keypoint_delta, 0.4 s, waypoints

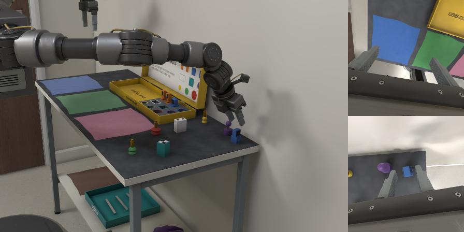R 229 548 1378, 39 87 31, 62 0 -78, 40. L -394 343 2039, 0 100 0, 53 0 -85, 110. Base. Camera 1436, 1 36 93, 100 -2 0

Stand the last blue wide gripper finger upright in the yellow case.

R504543503499500501500500502 L500500500 B500500500
